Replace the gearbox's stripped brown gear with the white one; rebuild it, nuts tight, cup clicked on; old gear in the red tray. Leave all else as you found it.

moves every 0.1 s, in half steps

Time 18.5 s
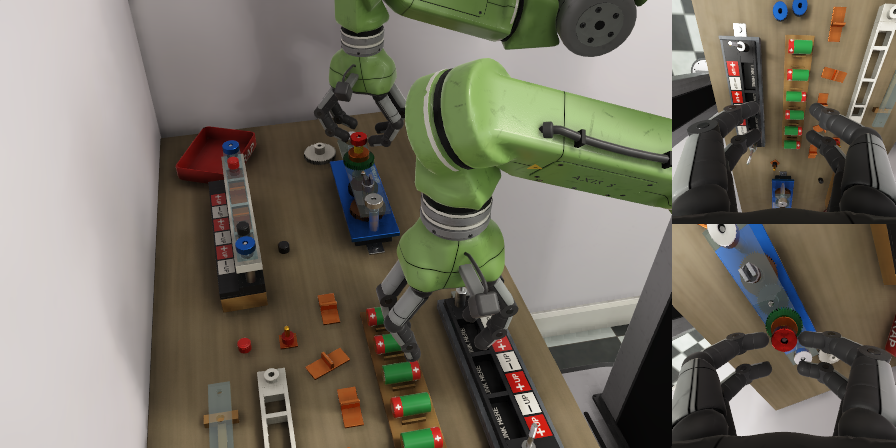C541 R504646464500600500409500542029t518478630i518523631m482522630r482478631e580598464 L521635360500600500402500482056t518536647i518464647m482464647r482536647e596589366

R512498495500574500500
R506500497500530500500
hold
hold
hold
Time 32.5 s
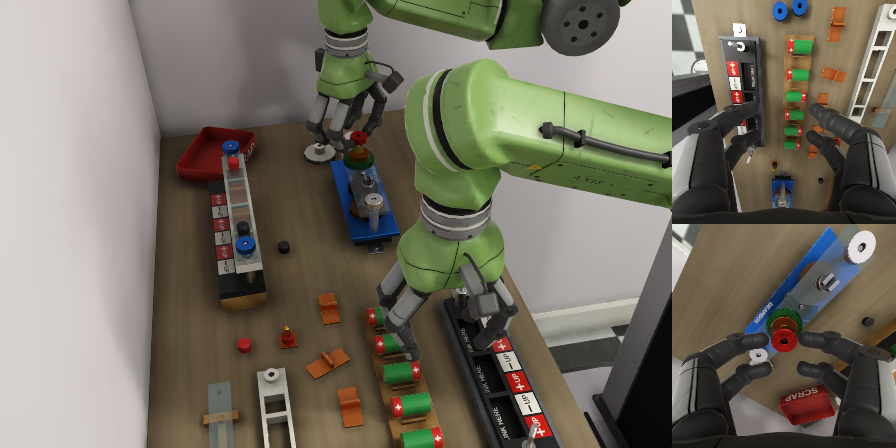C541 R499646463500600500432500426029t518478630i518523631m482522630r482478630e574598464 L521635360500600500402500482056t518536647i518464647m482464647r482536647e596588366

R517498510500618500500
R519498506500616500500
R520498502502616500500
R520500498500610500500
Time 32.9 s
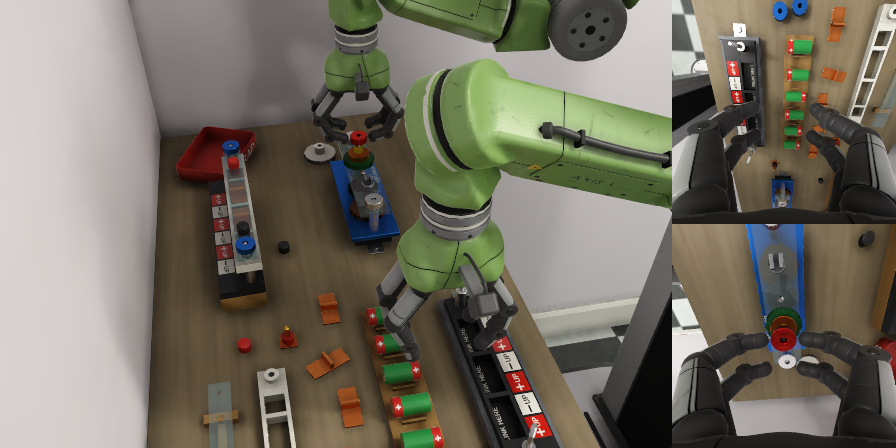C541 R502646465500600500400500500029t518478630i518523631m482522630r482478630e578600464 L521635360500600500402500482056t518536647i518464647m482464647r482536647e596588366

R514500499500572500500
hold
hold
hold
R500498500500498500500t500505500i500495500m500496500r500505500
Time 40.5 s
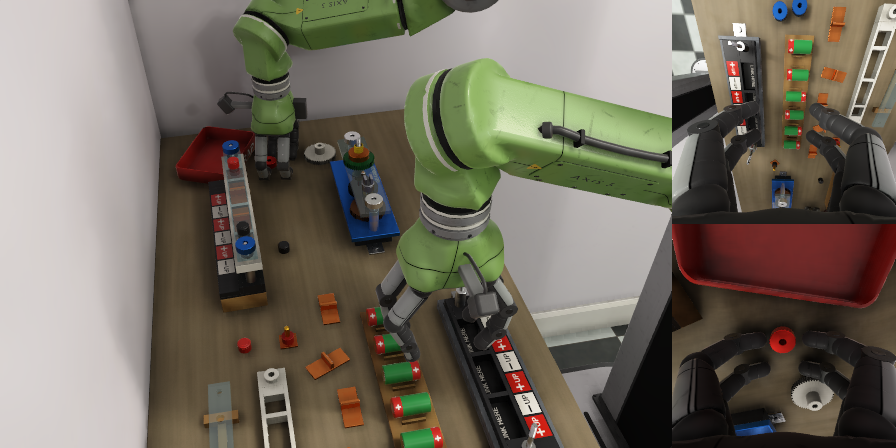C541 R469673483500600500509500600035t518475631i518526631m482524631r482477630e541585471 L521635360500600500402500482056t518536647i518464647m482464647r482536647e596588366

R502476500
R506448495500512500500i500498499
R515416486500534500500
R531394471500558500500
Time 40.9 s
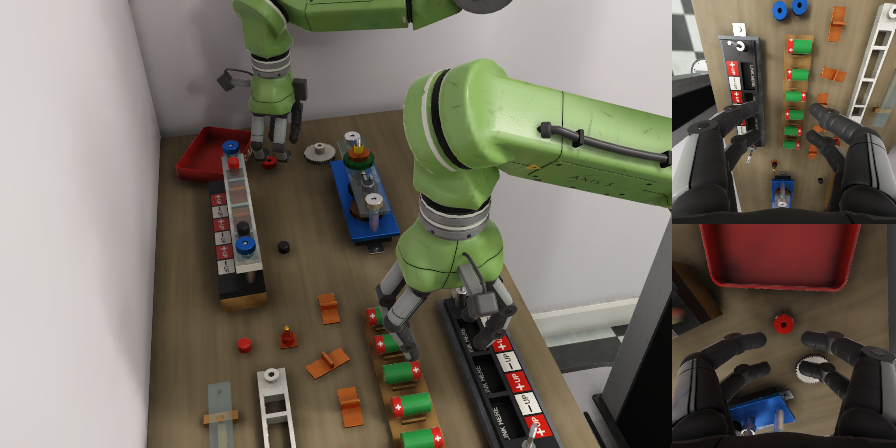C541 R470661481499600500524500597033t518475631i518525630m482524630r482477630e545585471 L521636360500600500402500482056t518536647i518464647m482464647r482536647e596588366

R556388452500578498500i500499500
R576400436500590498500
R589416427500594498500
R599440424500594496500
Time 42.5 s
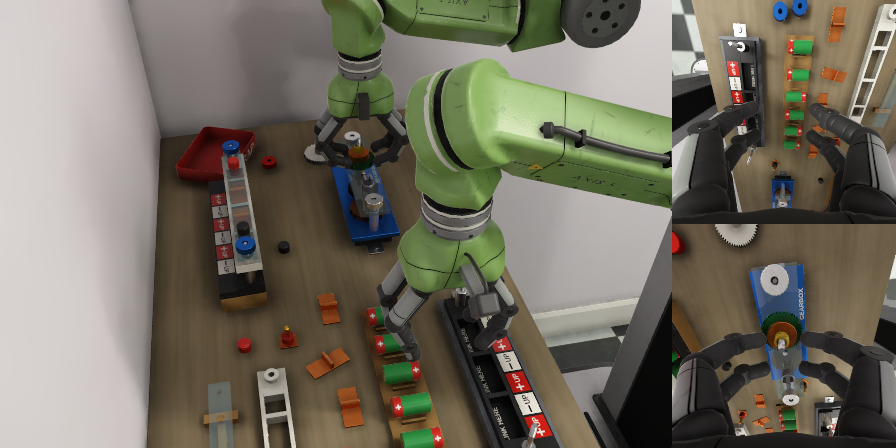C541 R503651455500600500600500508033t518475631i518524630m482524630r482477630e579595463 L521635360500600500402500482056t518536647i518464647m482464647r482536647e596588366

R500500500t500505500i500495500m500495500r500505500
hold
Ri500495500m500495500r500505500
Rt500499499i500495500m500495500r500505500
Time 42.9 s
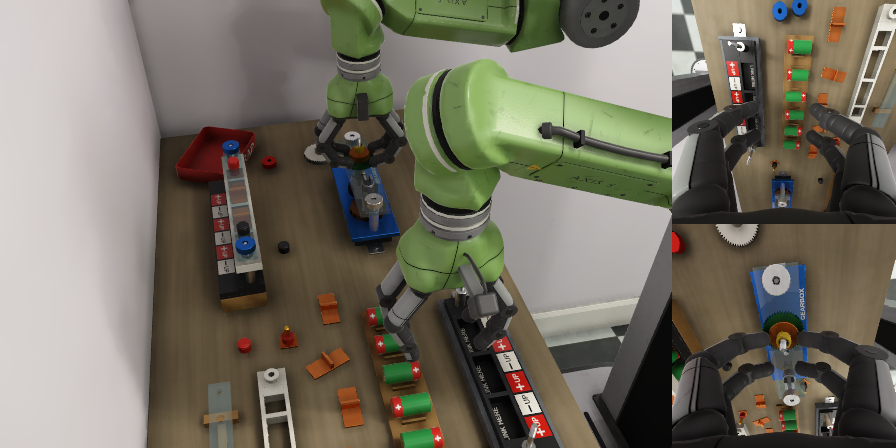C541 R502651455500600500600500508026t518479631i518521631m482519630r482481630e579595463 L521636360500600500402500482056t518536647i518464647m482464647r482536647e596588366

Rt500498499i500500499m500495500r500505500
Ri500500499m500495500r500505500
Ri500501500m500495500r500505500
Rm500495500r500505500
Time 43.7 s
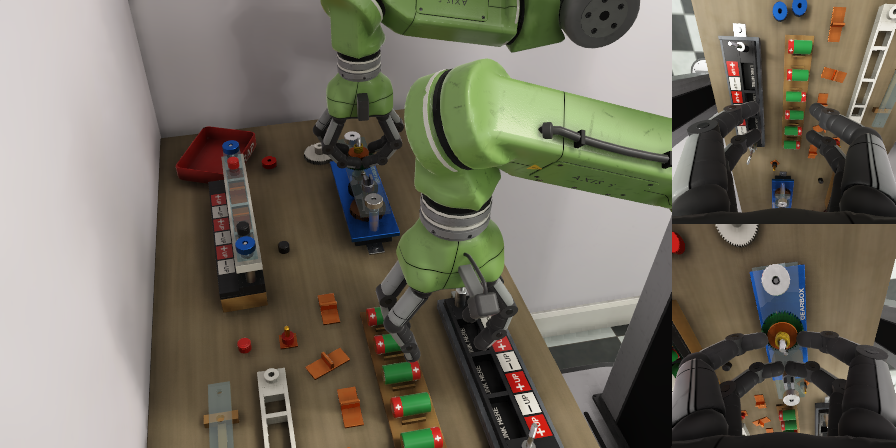C541 R503651455500600500600500508027t518477630i518520631m482508631r482493631e579595463 L521635360500600500402500482056t518536647i518464647m482464647r482536647e596588366

Rt500505500i500497499m500498499r500502499
Rt500509498i500491497m500494496r500506496
Rt500504501i500495500m500497500r500503500
Rt500505499i500495498m500496498r500504498
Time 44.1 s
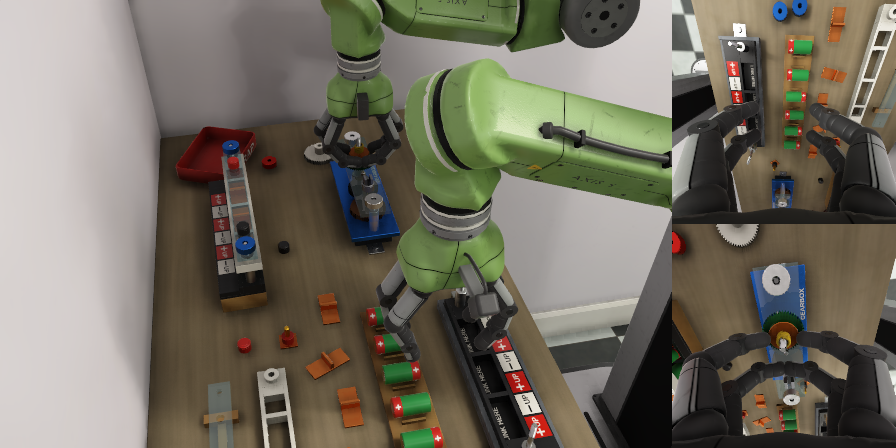C541 R502651455500600500600500508025t518479632i518520632m482507631r482494631e579595463 L521635360500600500402500482056t518536647i518464647m482464647r482536647e596588366

Rt500508497i500490495m500492496r500508496
Rt500511494i500485492m500487491r500513491
R502492500
R502476500m500488492r500512492
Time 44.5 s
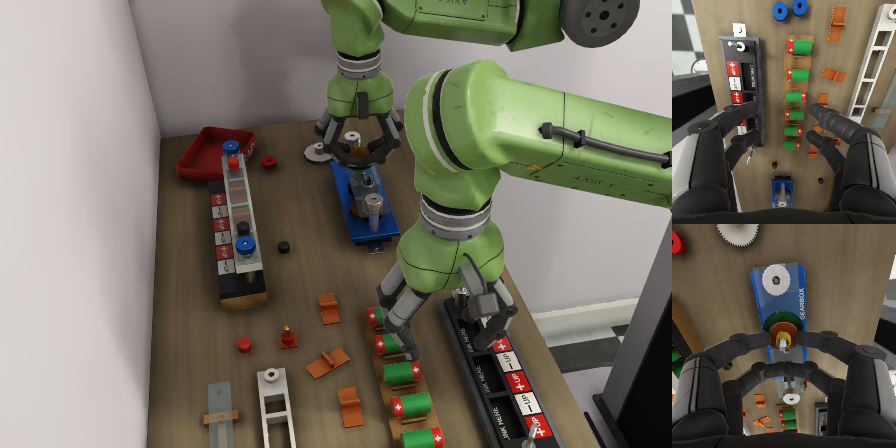C541 R502650455500600500600500508024t518480632i518520632m482506630r482495630e579594463 L521636360500600500402500482056t518536647i518464647m482464647r482536647e596588366

R502454500
R502436500
R504428500
R502428500e490466499 Le498502500
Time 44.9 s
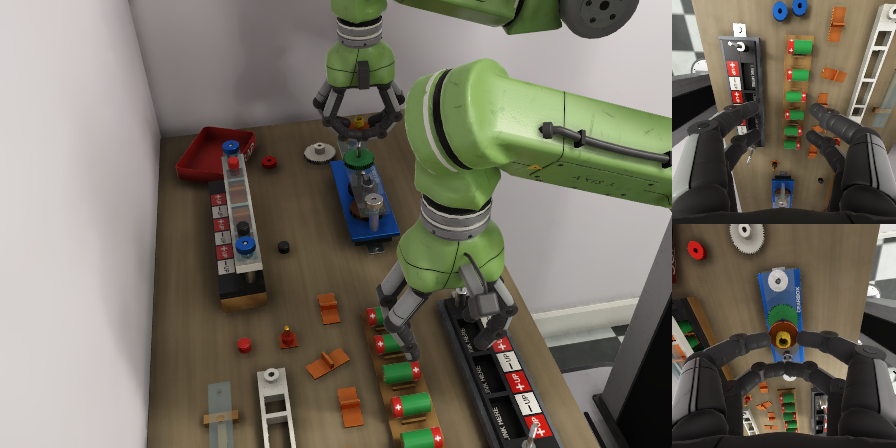C541 R503637455500600500600500508024t518480632i518520632m482506630r482495630e578591463 L521635360500600500402500482056t518536647i518464647m482464647r482536647e596588366

R492444501500508500500
R476472500500522500500
R456512500500540500500
R438548498500554498500
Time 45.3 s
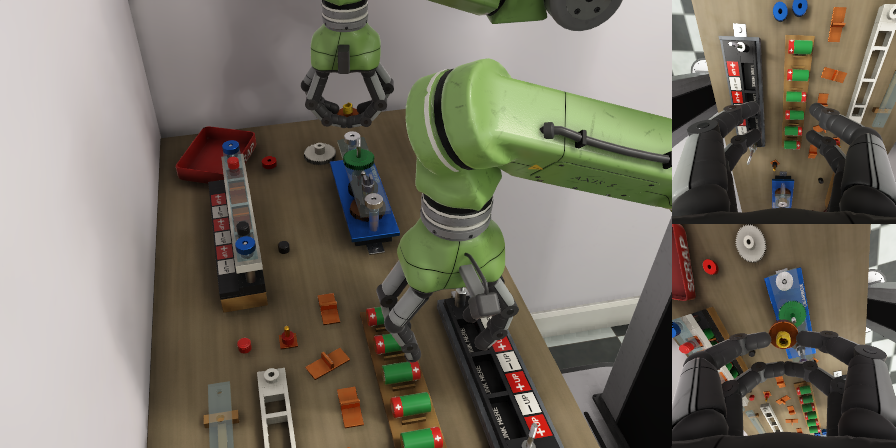C541 R496635455500600500599500489024t518480632i518520632m482506630r482494630e573588463 L521635360500600500402500482056t518536647i518464647m482464647r482536647e596589366

R428578499500560500500
R426596501500564500500
R434608502500564502500
R444612503500564502500
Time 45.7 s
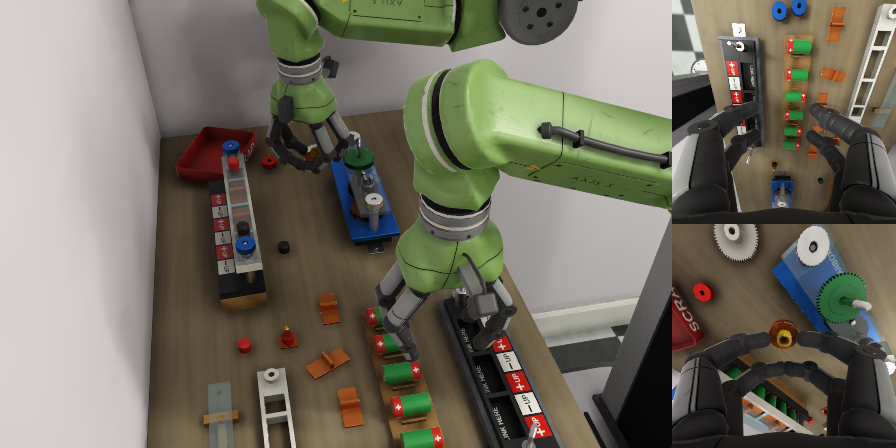C541 R482655456502600500585498447024t518480632i518520632m482506630r482494630e559592462 L521636360500600500402500482056t518536647i518464647m482464647r482536647e596589366

R460606504500560504500
R476590504500552504500
R490568503500536504500
R498544502
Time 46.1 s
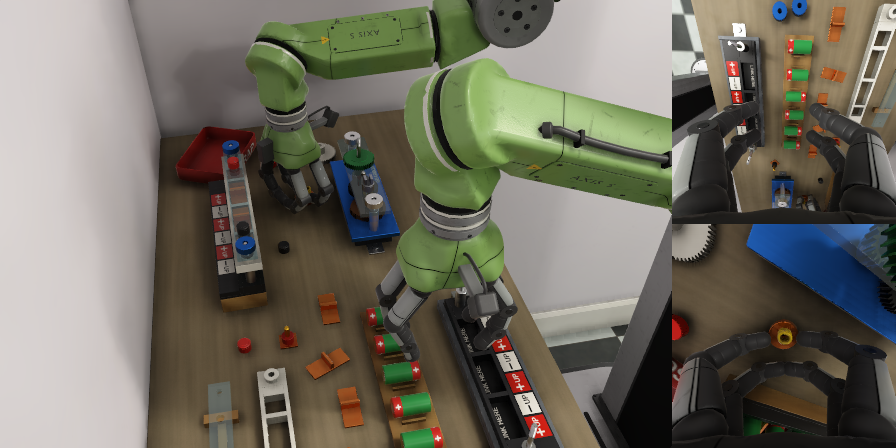C541 R476672456501600500564499423025t518480631i518521631m482506630r482495630e552593462 L521635360500600500402500482056t518536647i518464647m482464647r482536647e596589366

R502524500
Ri500485493
hold
hold
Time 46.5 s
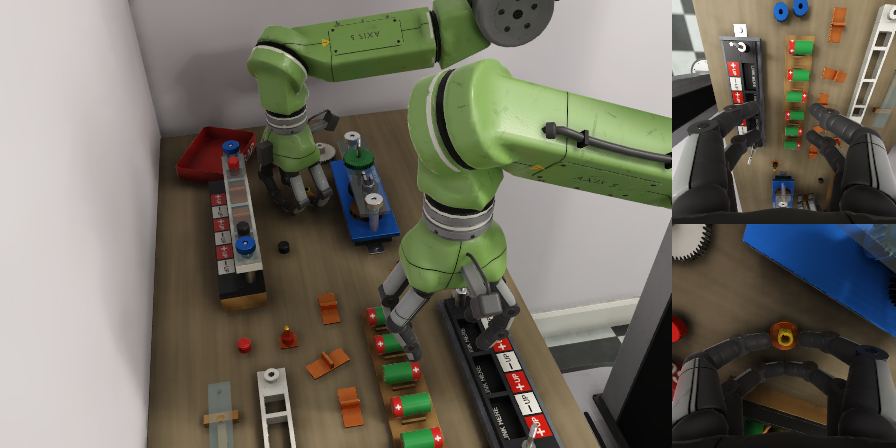C541 R476672456500600500564500423025t518481630i518521630m482506630r482495630e551593461 L521635360500600500402500482056t518536647i518464647m482464647r482536647e596589366

R498500500500500500500
R500500500
hold
hold
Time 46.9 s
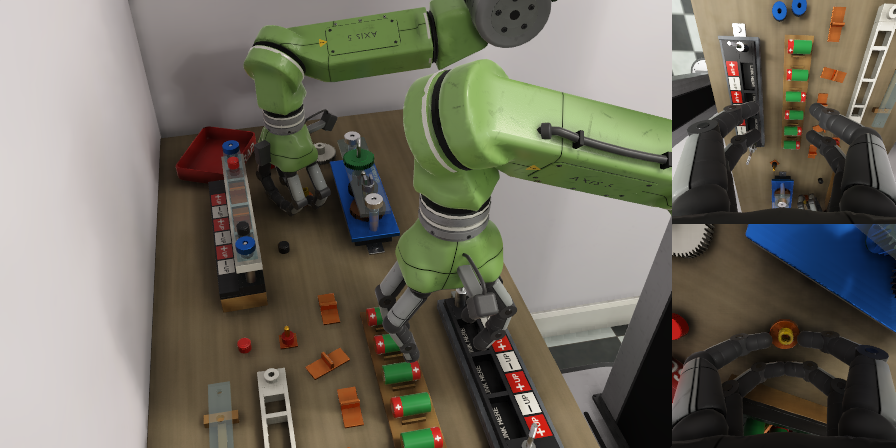C541 R475672456500600501564500423024t518481630i518521631m482506630r482495630e551593461 L521636360500600500402500482056t518536647i518464647m482464647r482536647e596589366

hold
R502498500500500500500
hold
Rm500489492r500511492
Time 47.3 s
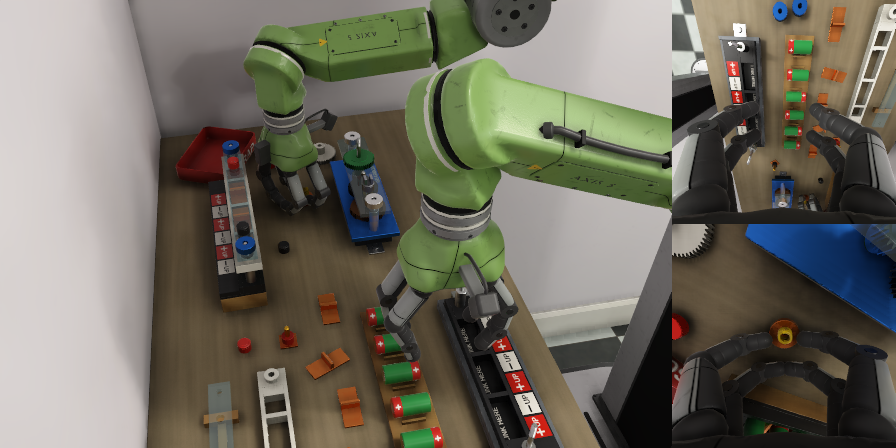C541 R475672456500600501564500423023t518481631i518521631m482506630r482495630e550593461 L521635360500600500402500482056t518536647i518464647m482464647r482536647e596589366

Rm500490492r500510492
Rm500489492
Rt500505497i500492496m500495496r500505496
Rt500501500i500499500m500501500r500499500
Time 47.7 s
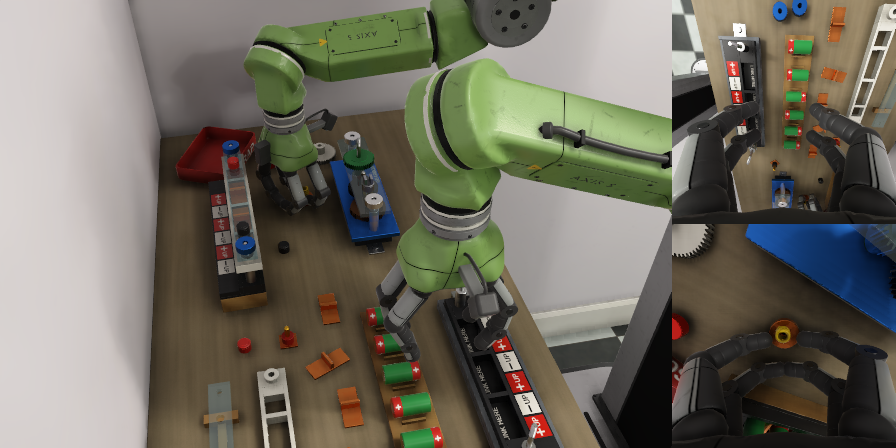C541 R475672456500600501564500423023t518481631i518521631m482506630r482494629e551593461 L521635360500600500402500482056t518536647i518464647m482464647r482536647e596589366

Rt500499500i500501500m500503501r500497501
Rt500498500i500502500m500504501r500496501
Rt500497500i500503500m500504500
Rt500497500i500504500r500497500
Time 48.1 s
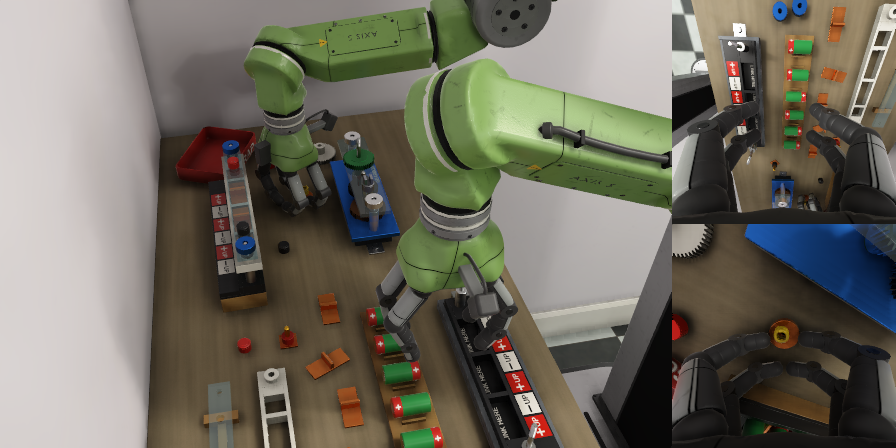C541 R475672456500600501564500423028t518479631i518523631m482510630r482490630e551593461 L521635360500600500402500482056t518536647i518464647m482464647r482536647e596589366

Rt500494500i500508500m500513500r500487500
Rt500490500i500512504m500519500r500481500
Rt500492501i500510503r500482500
Rt500497500i500504500m500510500r500489500
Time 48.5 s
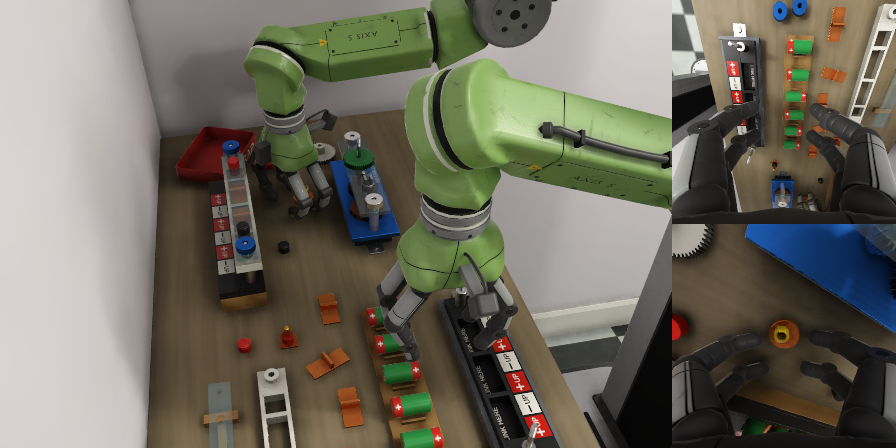C541 R475672456500600501564500423048t518470631i518534634m482527630r482473631e551593461 L521635360500600500402500482056t518536647i518464647m482464647r482536647e596589366

R504498500i500499497
R508498501i500497497r500499500
R512478501498492500500i500496498
R516436498498474500500
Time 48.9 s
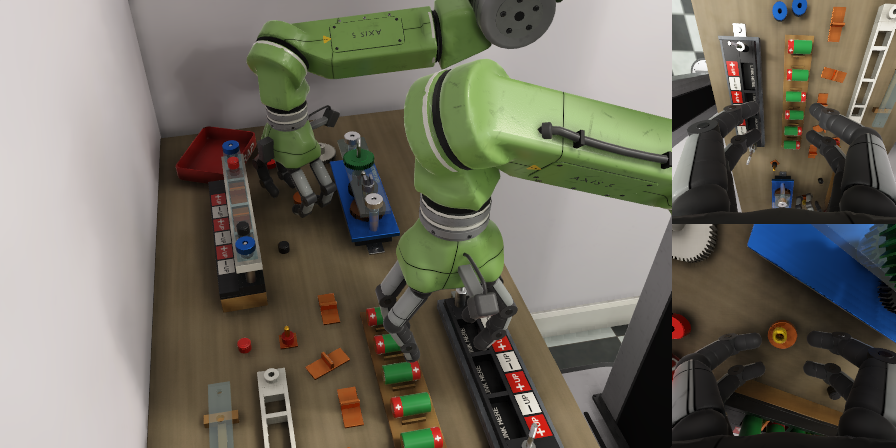C541 R477669456500600500567500426043t518471631i518530631m482529630r482470631e552593462 L521636360500600500402500482056t518536647i518464647m482464647r482536647e596589366

R526398495500456500500i500498500
R542376494500440500500
R562376494500432498500
R580388496502428498500
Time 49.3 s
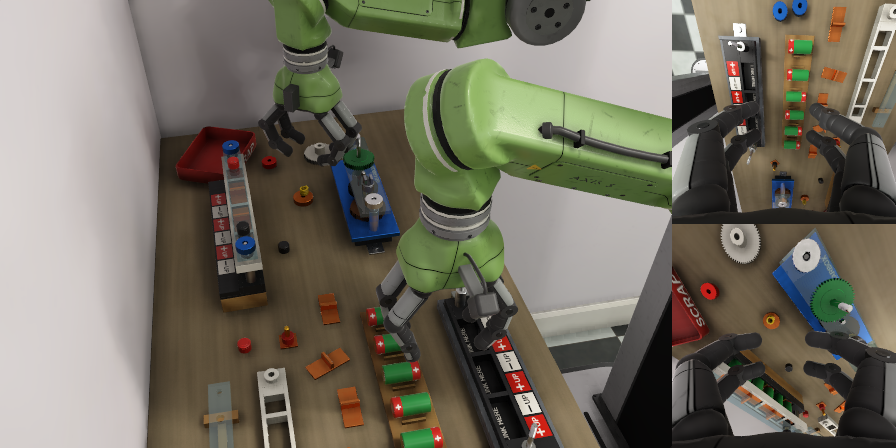C541 R486645455499600500591501459042t518471631i518529631m482529630r482471631e561593462 L521635360500600500402500482056t518536647i518464647m482464647r482536647e596589366

R588422497502428498500
R582472498500428498500
R566520500500432498500
R544558502500442498500
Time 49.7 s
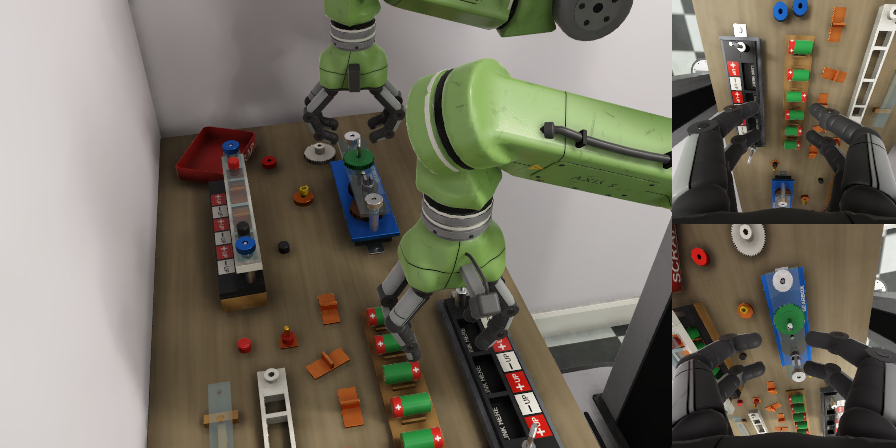C541 R501641455499600500600501507042t518471631i518529631m482529630r482471631e576592463 L521635360500600500402500482056t518536647i518464647m482464647r482536647e596589366

R524568502500458498500
R510554501
R504534500500494500500
R502522500
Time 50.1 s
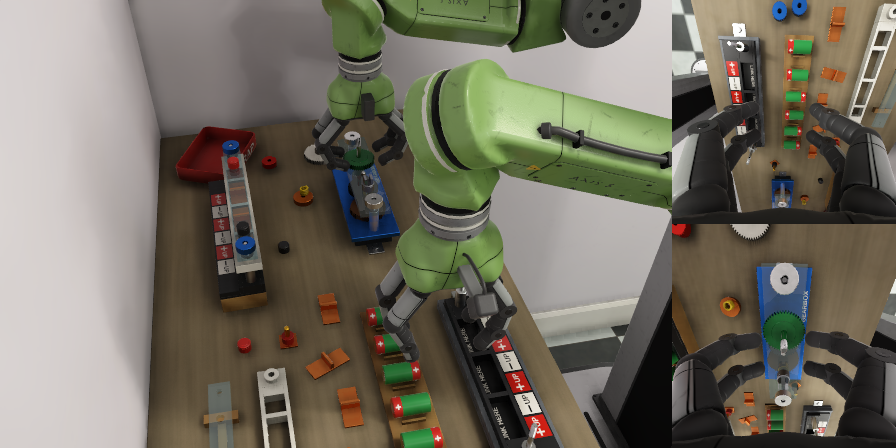C541 R503652455500600500598500521042t518471631i518529631m482529630r482471631e579594463 L521636360500600500402500482056t518536647i518464647m482464647r482536647e596589366

R504516500
hold
hold
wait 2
Rt500505500i500495500m500495500r500505500
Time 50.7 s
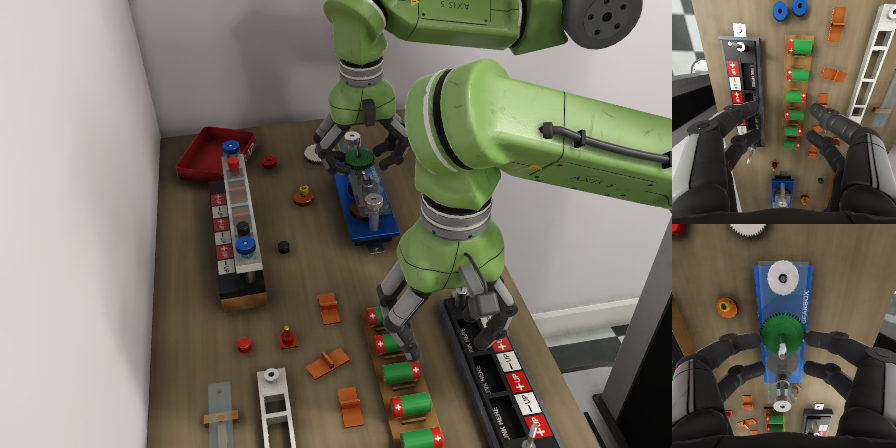C541 R503653455500600500598500521042t518471631i518529631m482529630r482471631e580595463 L521635360500600500402500482056t518536647i518464647m482464647r482536647e596589366

Rt500511500i500489500m500490500r500511500
Rt500511500i500488500m500488500r500512500
Rt500499499i500500499m500489500r500511500
R504502502t500502496i500492495m500498498r500502498
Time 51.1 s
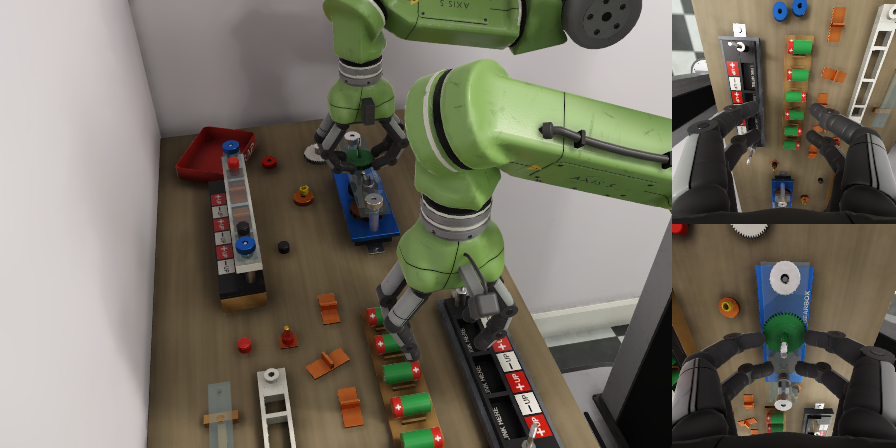C541 R503653455500600500598500521038t518474633i518527633m482518630r482482631e580595463 L521635360500600500402500482056t518536647i518464647m482464647r482536647e596589366

Rt500506494i500486492m500496495r500505495
Rt500511494i500482491m500492493r500508493
Ri500483492m500492495
R502492500t501515495i500480492m500492498r500508498
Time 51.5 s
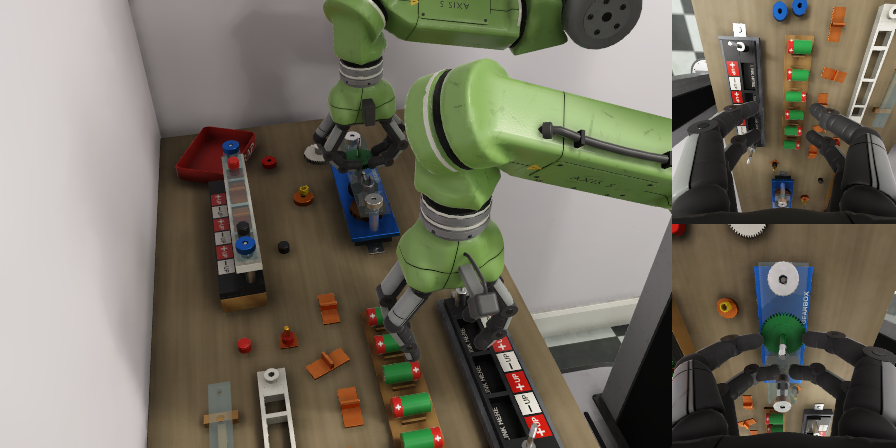C541 R503653456500600500598500521038t518472631i518526631m482511624r482489624e580595463 L521635360500600500402500482056t518536647i518464647m482464647r482536647e596589366

R502478500r500504500
R502460500m500498501
R502444500
R500434502
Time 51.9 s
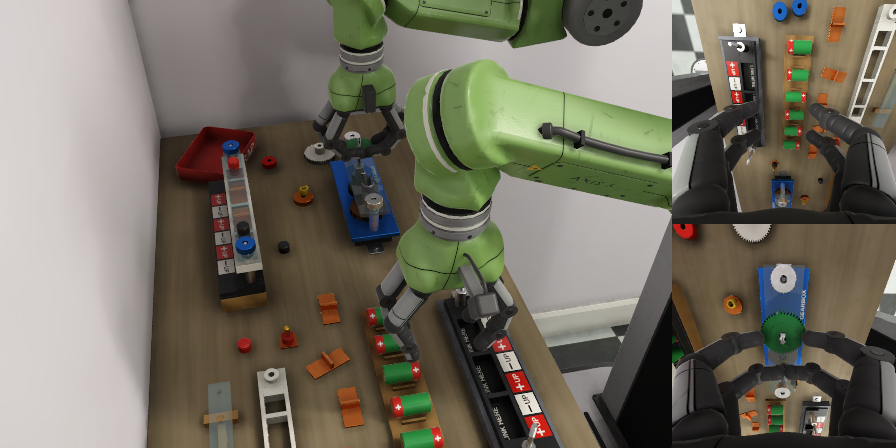C541 R503646455500600500598500521037t519473633i518526632m482508625r482493625e579593463 L521636360500600500402500482056t518536647i518464647m482464647r482536647e596589366

R502434502
R505444508500510500500
R512466517500530498500
R524496536500554498500
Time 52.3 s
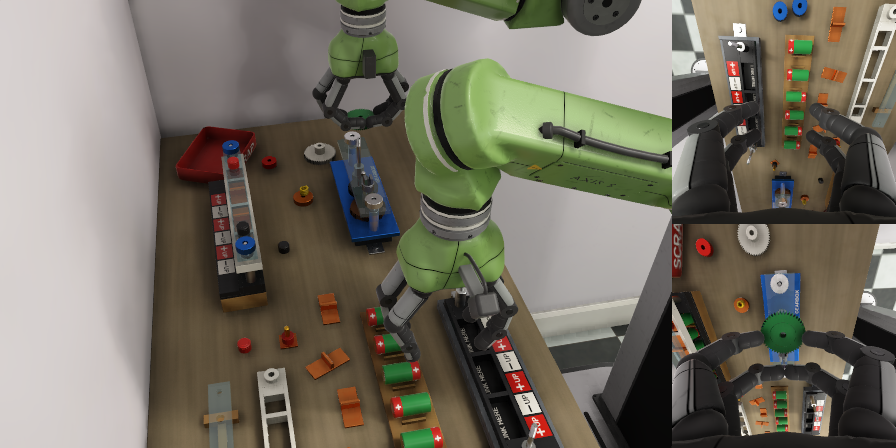C541 R504635457500600500599500512037t519473633i518526632m482508625r482493625e579590463 L521635360500600500402500482056t518536647i518464647m482464647r482536647e596589366

R540526556502574498500
R551552573502584500500
R554570579500588500500
R552584575500588500500
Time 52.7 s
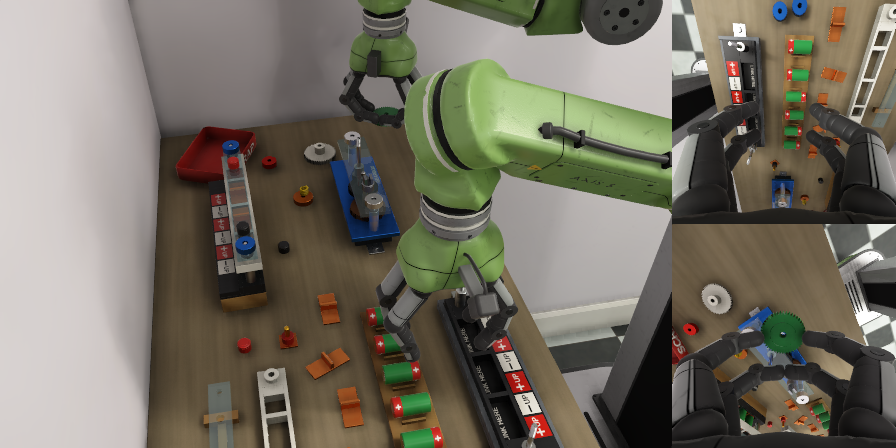C541 R513644471500600499590500457037t519473633i518526632m482508625r482493625e588595464 L521635360500600500402500482056t518536647i518464647m482464647r482536647e596589366

R545594568502588500500t499515492i501480491
R536594555502582500500
R522586538502572500500
R510570521502552500500
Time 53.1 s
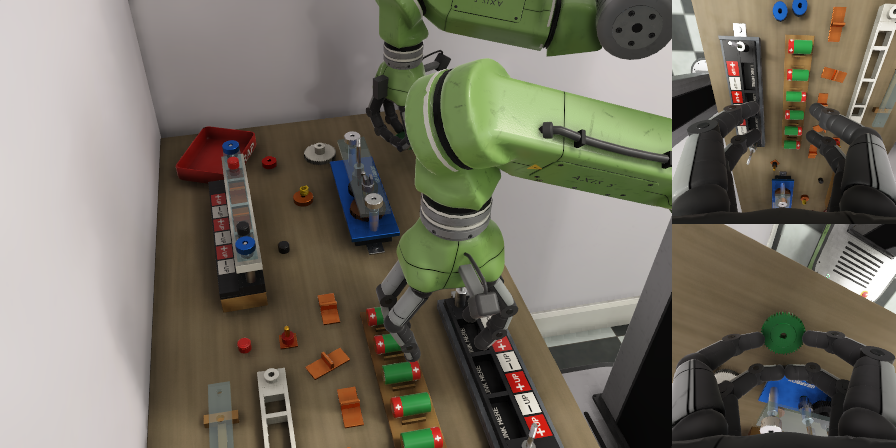C541 R520663482501600499552499415037t518473632i518526632m482508625r482493625e594599463 L521635360500600500402500482056t518536647i518464647m482464647r482536647e596589366

R503552510
R502538502500506502500
R502530500
R502520500
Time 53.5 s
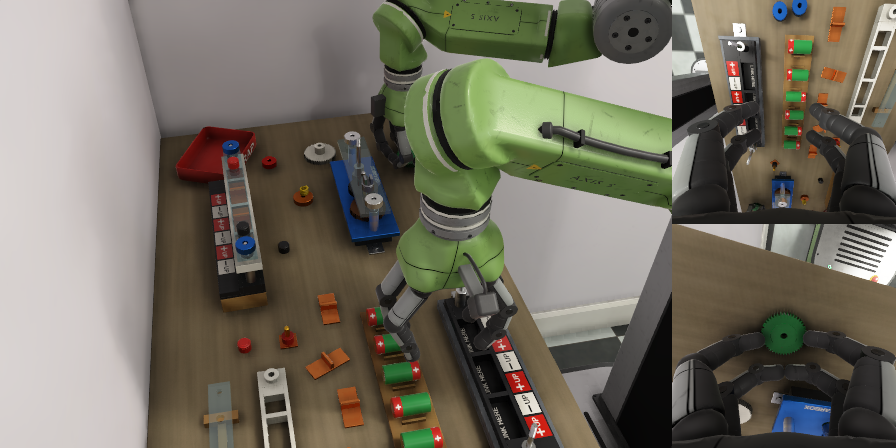C541 R520672484500600500542500409037t518474631i518527631m482508625r482493625e593600463 L521635360500600500402500482056t518536647i518464647m482464647r482536647e596589366

R504518498500500500500
hold
hold
R498502502500500500500
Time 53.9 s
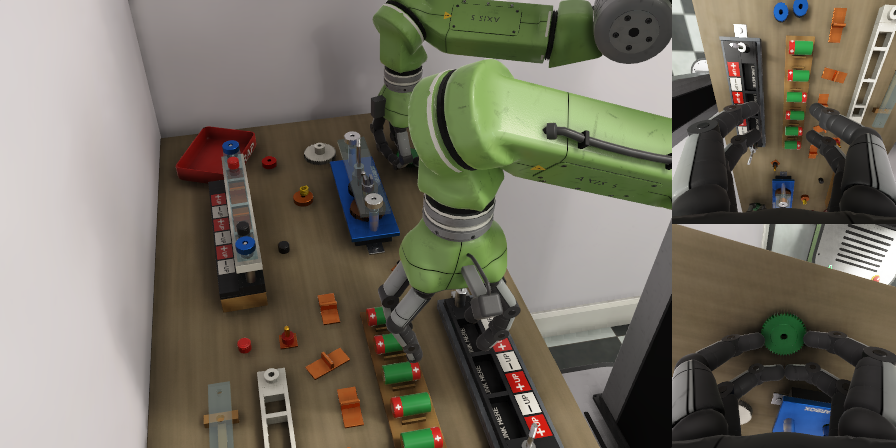C541 R520672483500600500542500409038t518474630i518528630m482508625r482493625e593601463 L521635359500600500402500482056t518536647i518464647m482464647r482536647e596589366

hold
hold
hold
hold
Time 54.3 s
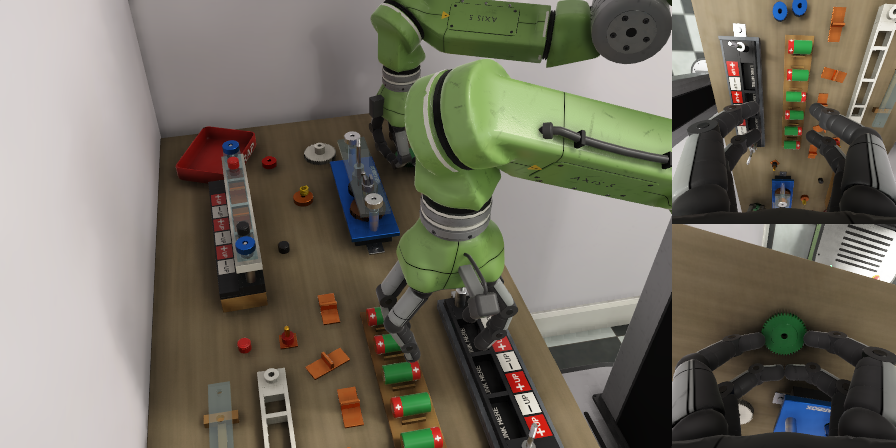C541 R519672484500600500542500409037t518474631i518528631m482508625r482493625e593601463 L521635360500600500402500482056t518536647i518464647m482464647r482536647e596589366

R502500500500500500500
hold
hold
hold
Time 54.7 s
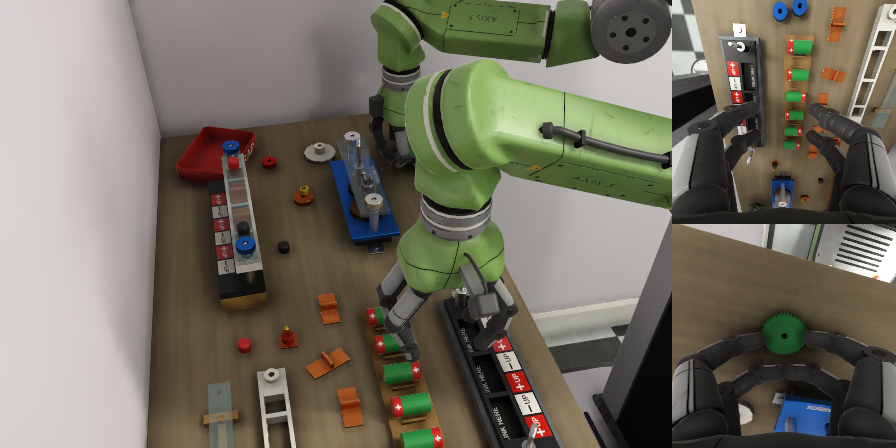C541 R519672484501600500541500409037t518474631i518527631m482508625r482493625e593601463 L521635360500600500402500482056t518536647i518464647m482464647r482536647e596589366

R502500500500500500500
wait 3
Rt500512495i500480492
Rt500506498i500490497
Rt500499500i500500501r500499500
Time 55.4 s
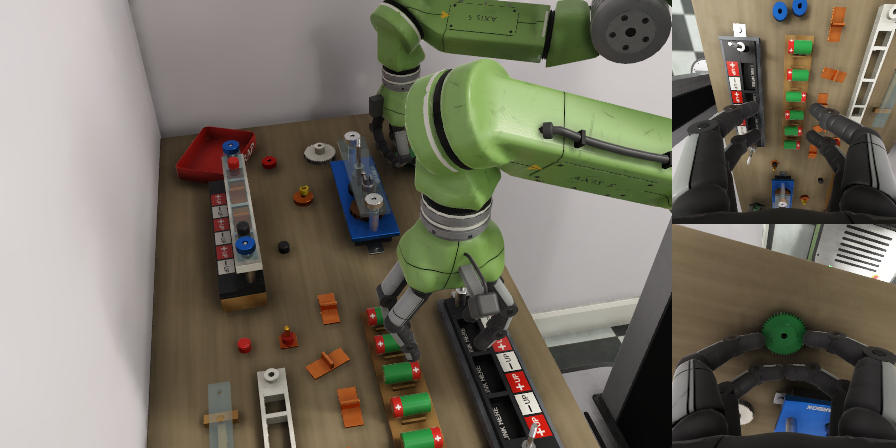C541 R519672484501600500541500409037t518474631i518527631m482508625r482493625e593601463 L521635360500600500402500482056t518536647i518464647m482464647r482536647e596589366

Ri500501500m500501500
Rt500498499i500502500m500502500r500498500
Rt500497500i500503500m500503500r500497500
Rt500495500i500505500m500505500r500496500
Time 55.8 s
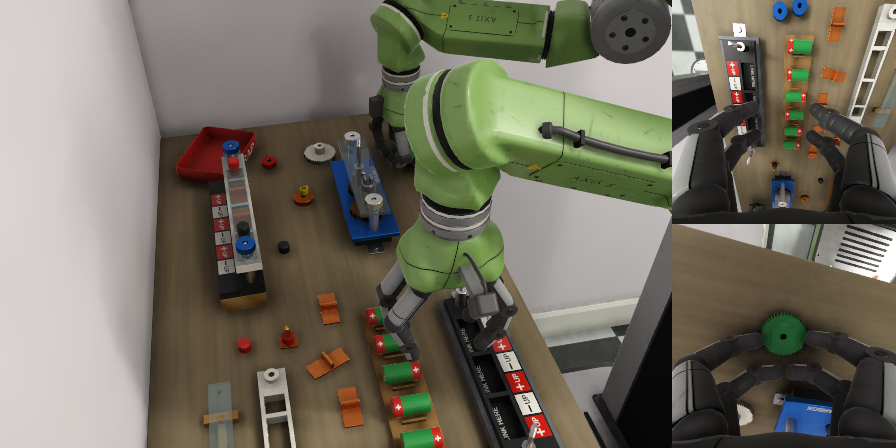C541 R519672484501600500541500409042t518471631i518529631m482510625r482490625e593601463 L521635360500600500402500482056t518536647i518464647m482464647r482536647e596589366

Rt500495500i500508505m500516504r500484504
Rt501499500i500505503m500516505r500483505
R504494500500498502500i500501499m500514504
R506490497t500503500i500496496m500508502r500492502
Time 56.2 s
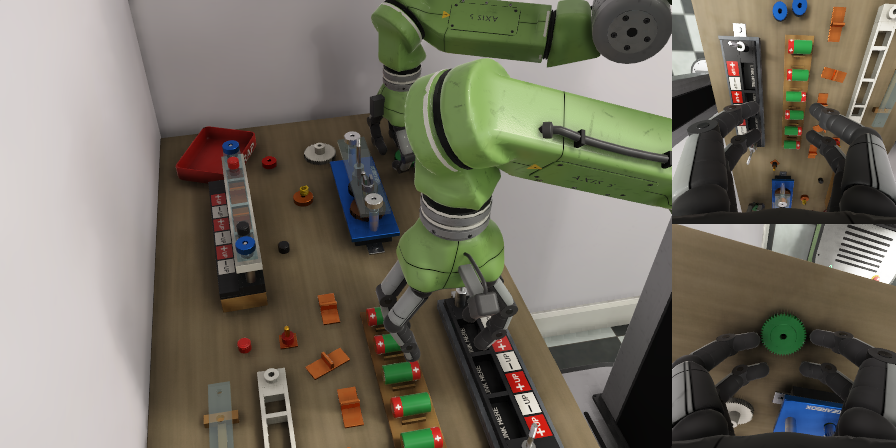C541 R520671484500600501542500409049t519469631i518534633m482526629r482474629e593601463 L521635360500600500402500482056t518536647i518464647m482464647r482536647e596589366

R503464494498486500500i500495496m500504501r500496501
R497430488498472500500
R484404477500454500500i500497500m500501501
R472394463500442500500
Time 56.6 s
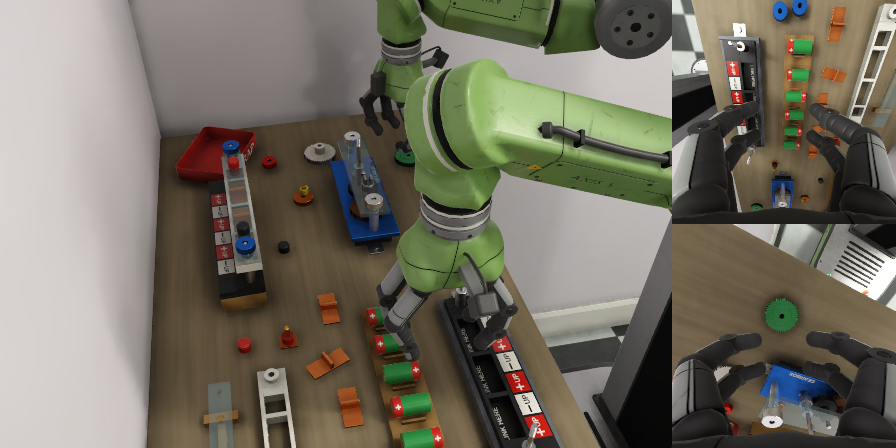C541 R518657480500600500562500421043t518471631i518530631m482528630r482472630e594599463 L521635360500600500402500482056t518536647i518464647m482464647r482536647e596589366

R456402444500434500500i500499500
R445418427500432500500
R442452423500432498500
R447488429498434498500
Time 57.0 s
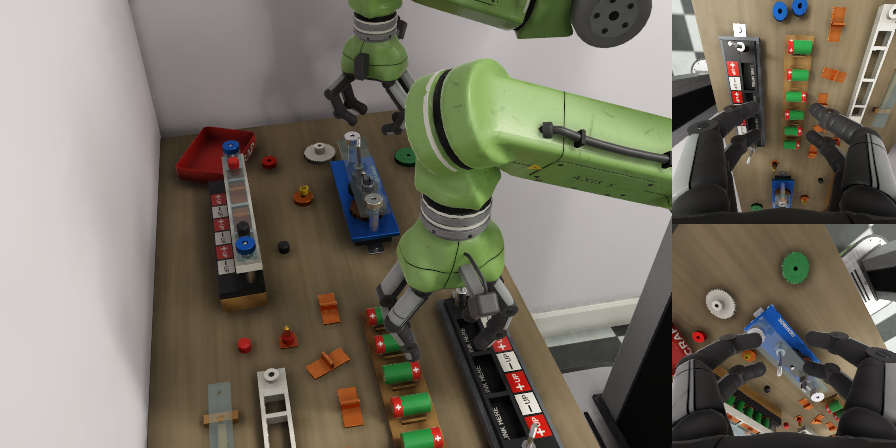C541 R507643466500600501591500459042t518471631i518529631m482529631r482472630e584595464 L521635360500600500402500482056t518536647i518464647m482464647r482536647e596589366

R461522448498440500500
R477546468498450500500
R492550485498468500500
R500542496
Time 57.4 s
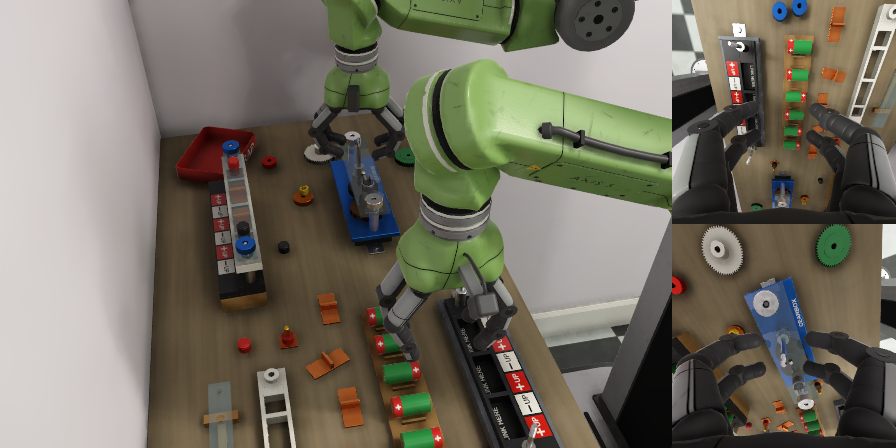C541 R502651460501600500599499488042t518471631i518529631m482529631r482472630e578596464 L521635360500600500402500482056t518536647i518464647m482464647r482536647e596589366

R502530500500498502500
R502524502
R502516500
hold
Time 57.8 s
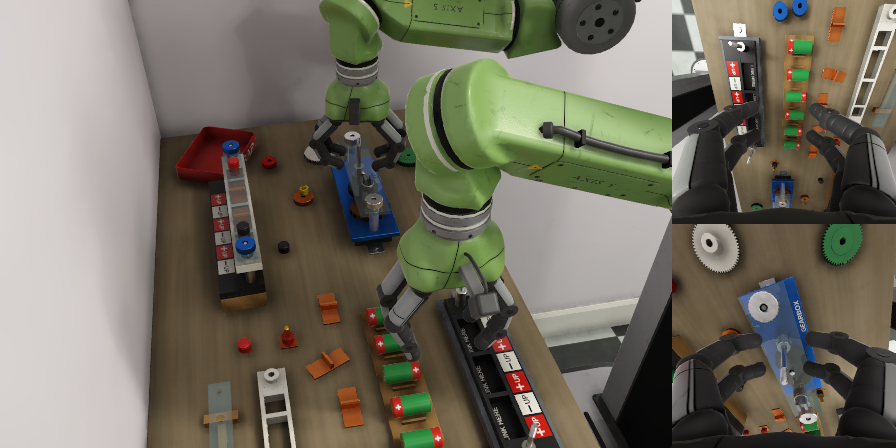C541 R502656460501600500599500488042t518471631i518529631m482529630r482472630e579597464 L521635360500600500402500482056t518536647i518464647m482464647r482536647e596589366

hold
Rt501501500i500499500m500499500r500501500
Rt500505500i500495500m500495500r500504500
hold
Rt500504500i500495500m500495500r500504500
Rt500502500i500495500m500495500r500504500
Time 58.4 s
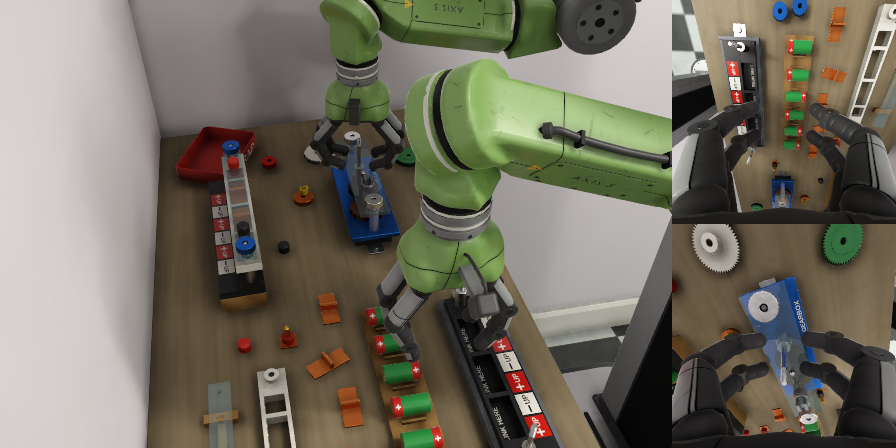C541 R502656460500600500599500488032t518476630i518524630m482524630r482475630e579597464 L521636360500600500402500482056t518536647i518464647m482464647r482536647e596589366

Rt500502500i500495500m500495500r500504500
Ri500500501r500504500
Rt500503500i500500499m500496500r500499500
Rt500503500i500500499m500496500
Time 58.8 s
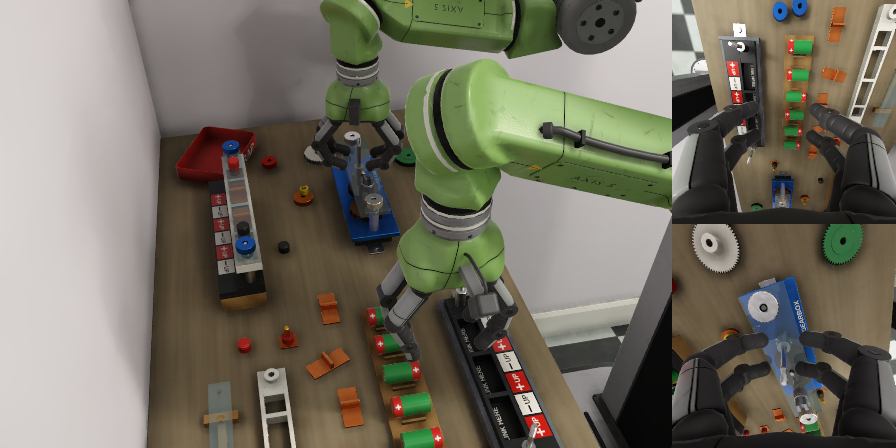C541 R502656460500600500599500488029t518478630i518523631m482519630r482477631e579597464 L521635360500600500402500482056t518536647i518464647m482464647r482536647e596589366

Rt500504500m500496500r500499500
Rm500496501
Rt500503501m500496501
Rm500496500
